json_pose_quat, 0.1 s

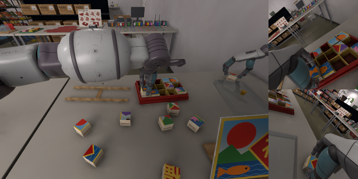R 648 -842 50, 0 0 -100, 84 54 0, 52, tips 21 22 153, 30 94 154, 6 94 155. L 667 -234 75, -3 4 -100, -98 20 4, 40, tips 21 -28 153, 30 -88 154, 5 -88 154. Base. Camera 267 -28 431, 73 -25 -63, -33 -94 0
{"right": {"position": [0.648, -0.842, 0.050], "rotation": [0.002, -0.481, -0.876, -0.001], "gripper": 0.052, "thumb": [0.021, 0.022, 0.153], "index": [0.030, 0.094, 0.154], "middle": [0.006, 0.094, 0.155]}, "left": {"position": [0.667, -0.234, 0.075], "rotation": [0.002, 0.633, -0.774, -0.024], "gripper": 0.040, "thumb": [0.021, -0.028, 0.153], "index": [0.030, -0.088, 0.154], "middle": [0.005, -0.088, 0.154]}, "base": [0.000, 0.000, 0.000]}

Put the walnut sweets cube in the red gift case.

{"right": {"position": [0.648, -0.842, 0.047], "thumb": [0.021, 0.021, 0.153], "middle": [0.006, 0.094, 0.154]}, "left": {"position": [0.665, -0.232, 0.071], "rotation": [0.008, 0.633, -0.774, 0.000], "gripper": 0.025, "thumb": [0.022, -0.038, 0.151], "index": [0.030, -0.082, 0.153], "middle": [0.005, -0.085, 0.153]}}
